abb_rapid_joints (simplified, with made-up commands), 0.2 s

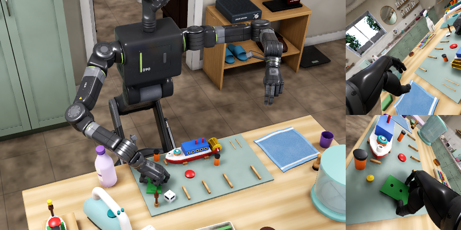R joints 66 36 -59 70 90 -68 -45, 581 -182 17, 0 0 -100, 39 92 0, 32, tips 15 14 110, 15 79 110, 7 44 68, -10 41 60, -22 40 55. L joints 102 83 -85 107 98 -46 -2, 503 354 243, 31 -16 -94, -84 41 -35, 42, tips 15 -18 124, 24 -76 125, 7 -75 126, -10 -40 66, -21 -39 60. Torso joints 279. Base. Camera 1788 -595 1429, -71 29 -64, 37 93 1
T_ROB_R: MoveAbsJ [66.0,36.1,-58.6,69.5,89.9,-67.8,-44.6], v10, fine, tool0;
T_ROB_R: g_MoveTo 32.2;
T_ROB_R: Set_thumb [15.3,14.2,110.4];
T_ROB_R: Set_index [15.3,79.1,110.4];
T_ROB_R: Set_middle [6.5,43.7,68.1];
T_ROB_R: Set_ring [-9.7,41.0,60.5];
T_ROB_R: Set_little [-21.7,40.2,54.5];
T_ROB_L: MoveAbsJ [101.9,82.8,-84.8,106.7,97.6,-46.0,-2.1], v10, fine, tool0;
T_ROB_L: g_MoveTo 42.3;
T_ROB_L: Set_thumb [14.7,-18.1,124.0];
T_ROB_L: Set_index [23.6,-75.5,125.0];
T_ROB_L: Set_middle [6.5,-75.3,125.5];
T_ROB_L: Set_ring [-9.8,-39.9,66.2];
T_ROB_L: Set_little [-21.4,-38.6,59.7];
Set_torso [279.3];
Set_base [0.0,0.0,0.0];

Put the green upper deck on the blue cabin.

T_ROB_R: MoveAbsJ [66.8,36.3,-58.3,70.1,90.0,-68.6,-43.8], v60, fine, tool0;
T_ROB_R: g_MoveTo 17.3;
T_ROB_R: Set_thumb [15.8,22.7,108.9];
T_ROB_R: Set_index [16.3,70.2,108.5];
T_ROB_R: Set_middle [6.5,43.6,66.9];
T_ROB_R: Set_ring [-9.8,41.5,59.3];
T_ROB_R: Set_little [-21.5,40.6,53.6];
T_ROB_L: Set_thumb [14.8,-18.9,124.8];
T_ROB_L: Set_index [23.6,-75.6,124.9];
T_ROB_L: Set_ring [-9.8,-39.8,66.2];
T_ROB_L: Set_little [-21.2,-38.7,59.8];
Set_base [0.0,-0.1,0.0];
